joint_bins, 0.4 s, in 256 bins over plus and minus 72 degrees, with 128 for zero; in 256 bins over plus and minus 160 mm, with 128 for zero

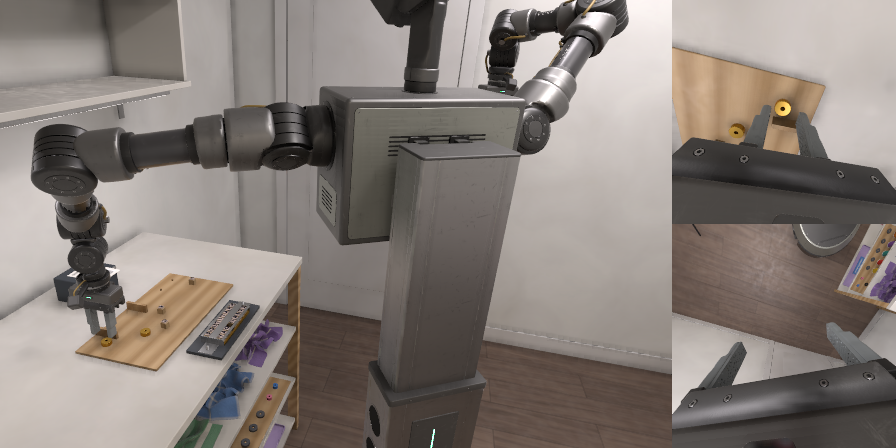R joints -18 135 23 113 -70 38 136, 419 -447 491, 0 0 -100, 0 100 0, 110. L joints 48 86 -96 86 -41 0 60, 266 663 50, 0 0 -100, 51 86 0, 35. Torso joints 868. Base. Camera -763 423 742, 87 -29 -39, -29 -95 4

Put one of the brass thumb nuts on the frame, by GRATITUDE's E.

128 128 128 128 128 128 128 255 124 124 126 125 133 128 129 82 128 128 128 128
